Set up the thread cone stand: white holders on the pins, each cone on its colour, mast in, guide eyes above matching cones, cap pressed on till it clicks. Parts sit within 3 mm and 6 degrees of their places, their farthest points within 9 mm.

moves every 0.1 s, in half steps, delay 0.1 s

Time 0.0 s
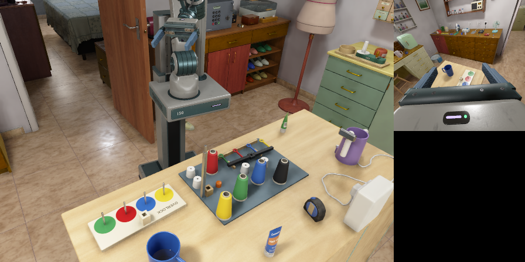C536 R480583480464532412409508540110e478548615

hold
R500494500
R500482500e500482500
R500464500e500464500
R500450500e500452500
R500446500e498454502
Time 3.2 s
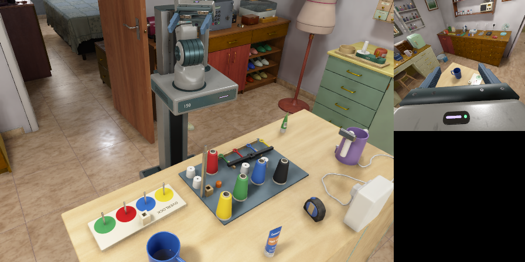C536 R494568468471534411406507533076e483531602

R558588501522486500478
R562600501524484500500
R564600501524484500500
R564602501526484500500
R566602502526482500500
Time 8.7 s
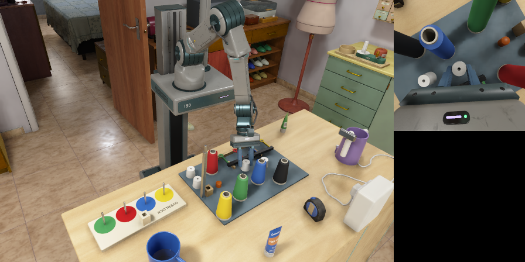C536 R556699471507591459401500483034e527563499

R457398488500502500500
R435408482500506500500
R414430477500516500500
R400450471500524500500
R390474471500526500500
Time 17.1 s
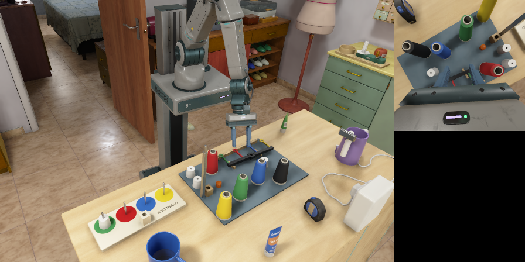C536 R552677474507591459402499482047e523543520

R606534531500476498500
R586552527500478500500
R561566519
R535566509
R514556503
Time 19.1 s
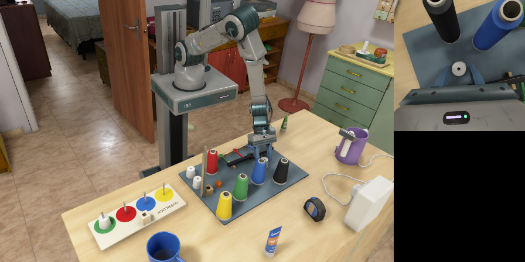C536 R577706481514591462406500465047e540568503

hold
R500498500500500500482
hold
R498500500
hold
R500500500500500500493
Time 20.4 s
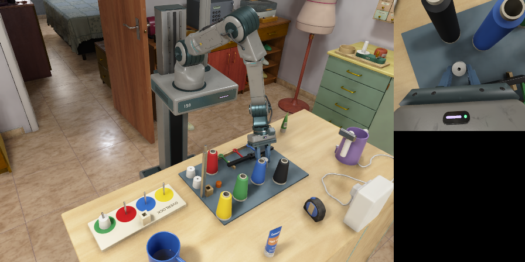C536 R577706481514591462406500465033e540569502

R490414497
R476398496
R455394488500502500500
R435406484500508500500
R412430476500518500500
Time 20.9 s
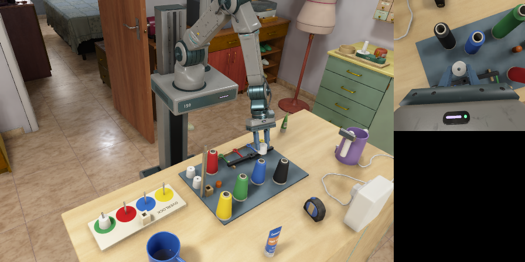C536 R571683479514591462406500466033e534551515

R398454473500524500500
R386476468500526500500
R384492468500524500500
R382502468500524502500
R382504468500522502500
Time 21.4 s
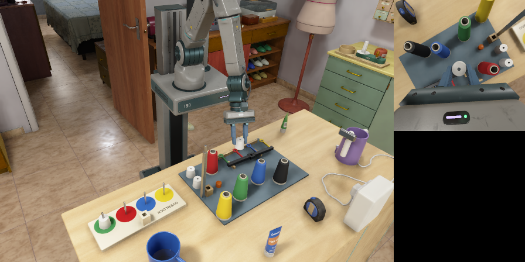C536 R541675472506591459401500487033e516540521

R384504466500522500500
R385506462500522500500
R385506456500524500500
R388506452500524500500
R390504449500522500500
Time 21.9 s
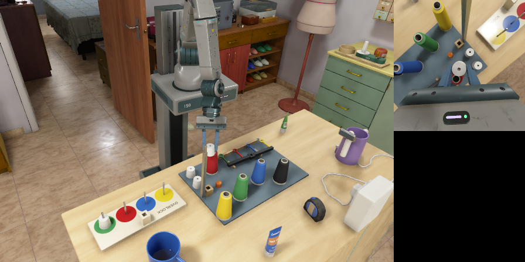C536 R515676463498591459400500505033e503540517

R392504445500522502500
R397504441500522502500
R399504437500522500500
R399504433500522500500
R402504429500524500500
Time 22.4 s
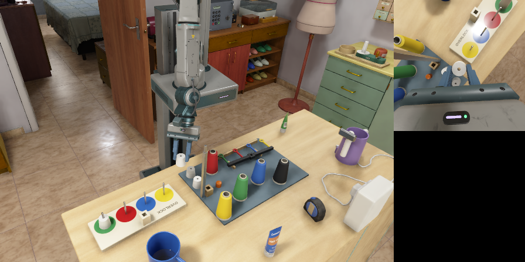C536 R488677449491591461403500524033e496544512

R408504426500522502500
R410504424498522502500e530546452
R408506422498518502500e514552449
R408506422500516500500e504558448
R412508422500516500500e503566446
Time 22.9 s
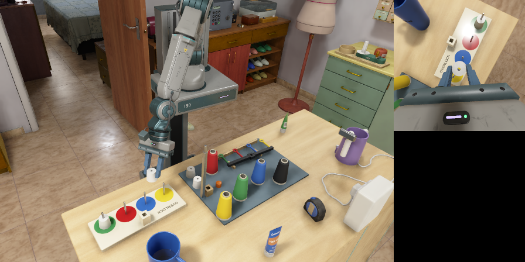C536 R462679428483591463409500542033e502558498

R416510429500518500500
R429514440498520500500
R444516455498520500500
R468518473498514502500
R485516489500506502500
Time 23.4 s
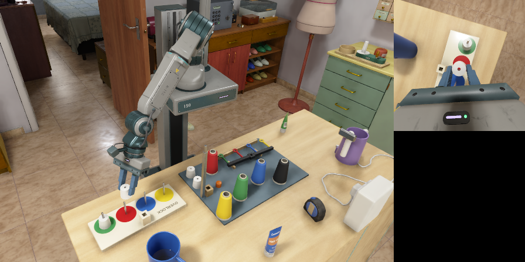C536 R446682415478591466417501555033e503571488

R496516498
R500514502
R500510500
R500504500
hold
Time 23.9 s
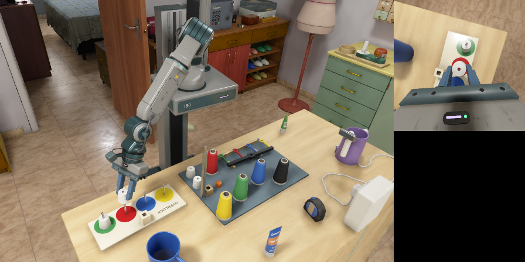C536 R445685414477591466417500556033e502575486

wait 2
R500506500
R498514500
R498520502
R500520500
R502526500
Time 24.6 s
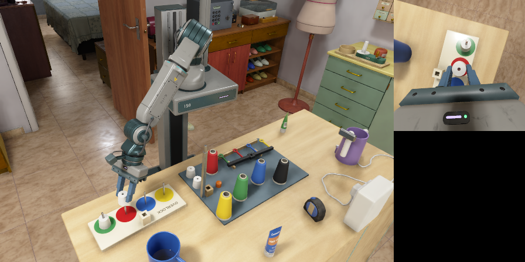C536 R445688414477591466417500556033e501577485

R500534500
R500544500
R500550500
R500548500
R500540500
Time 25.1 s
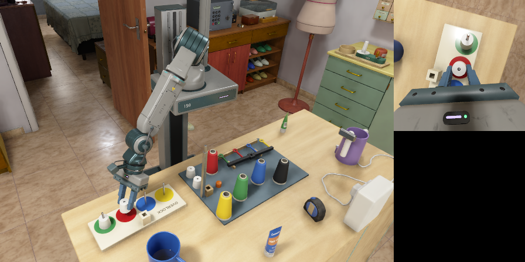C536 R445700414477591466417500556033e498584482

R500528500
R500518500
R500510500
hold
hold
R500502500500500500513
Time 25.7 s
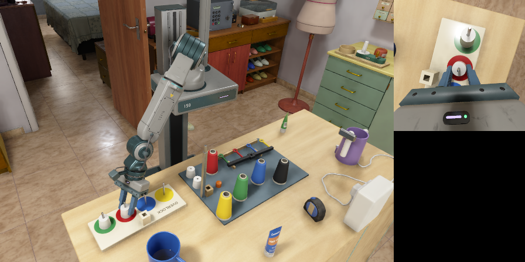C536 R445704414477591466417500556033e497586481

hold
hold
hold
R502486502
R502462502
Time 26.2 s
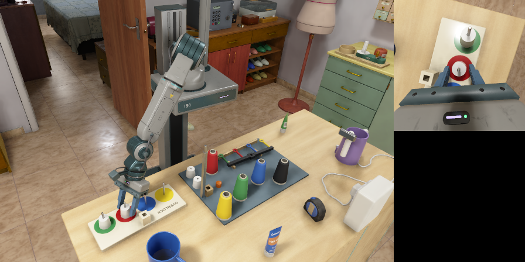C536 R445704414477591466417500556046e497587481

R511434511
R526414524
R546416544500490500503
R565436562502476500500e495400560
R576464575502468498500e467404561
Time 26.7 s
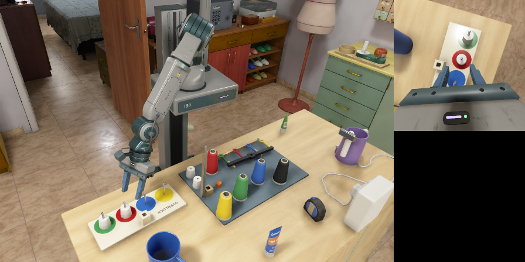C536 R452687420478591465415500553049e503573487

R584488579502470498500e449422558
R587506582502472500500
R589514584502472500500
R587516584502474500500
R587516582500476498500
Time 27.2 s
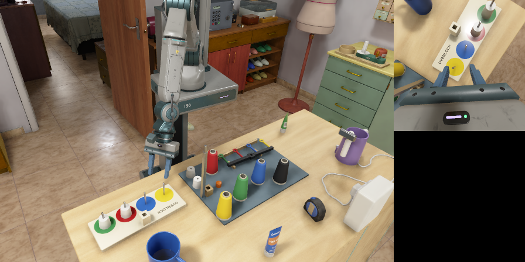C536 R473686440488592462404499529049e490554501

R587520582500478498500
R585520581500478498500
R582524577502476498500
R573526566502474498500
R552528547502478500500
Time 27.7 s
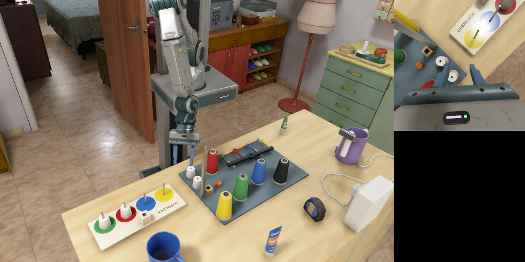C536 R496691462497592461400500507049e477554504

R528528524500486500500
R511522509
R502512504500498498500
R500504502
hold
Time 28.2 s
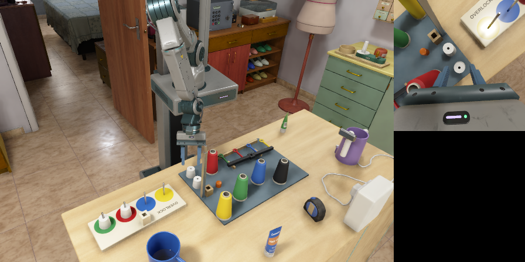C536 R500696465500592461400500500049e475558501

hold
hold
R500514500
R500530500502498502500
R500540498
R502538498
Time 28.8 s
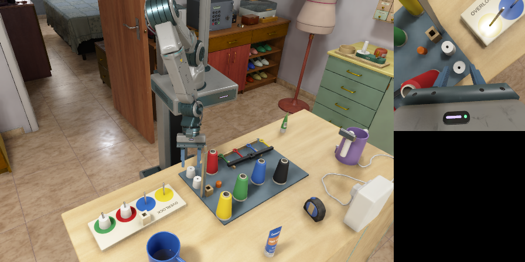C536 R500700465500592461400499499049e474561499

R502532502
R500526502
R500514500
R500506500
hold
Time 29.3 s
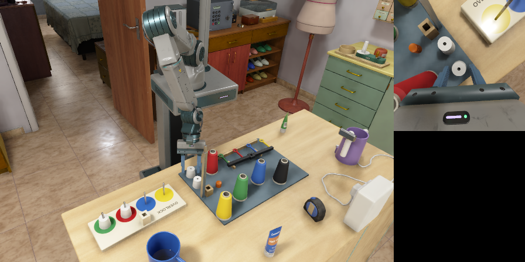C536 R500706465500592461400499499049e473568493

R500500500500500500479
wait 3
R500500500500500500494
hold
hold
R498474498
R495448494
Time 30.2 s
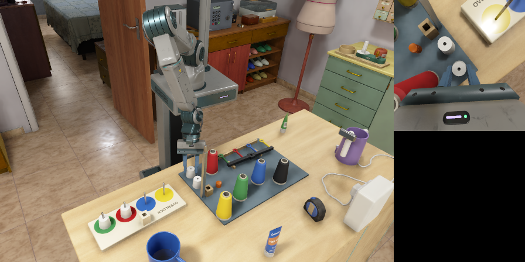C536 R500706465500592461400499499033e473569493

R482424480500504500500
R467418467500512500500
R448426447500524500500
R437442436500534500500
R428460426500538500500
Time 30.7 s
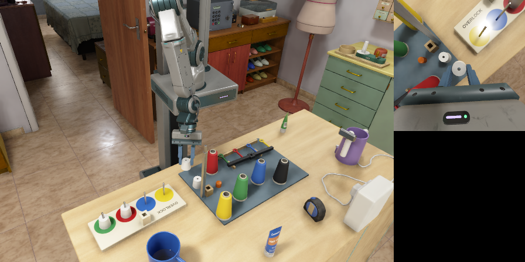C536 R492688457496592462401500510033e482550506

R421472417500536500500
R415482413500532500500
R417488413500528502500e618542456
R419492413500530502500e611562449
R422496421500532502500e587574447
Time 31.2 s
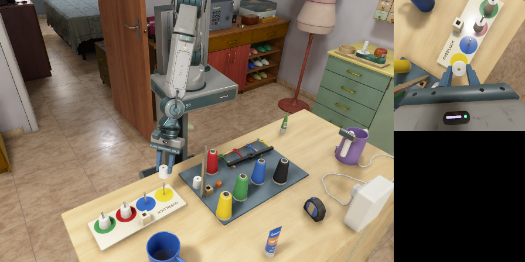C536 R474682438487592464407501536033e501553502

R437502442500532502500e562568457
R459506464500526504500
R479512484500518502500
R491516493
R494518499
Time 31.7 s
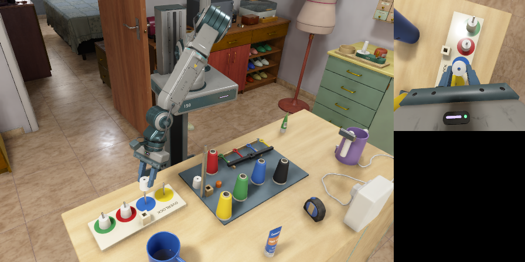C536 R461683425478592469418500557033e516569492

R496516502
R500510500
hold
hold
R500500502
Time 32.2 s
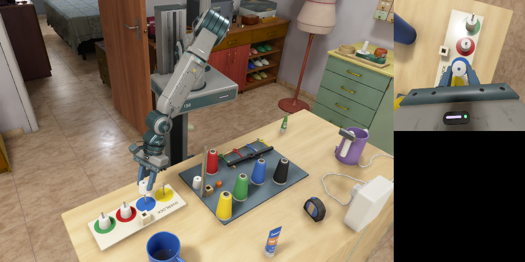C536 R460686425477592469418499557033e515570491

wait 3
R498506502
R498512502
R498518502
R500518500
R502528500
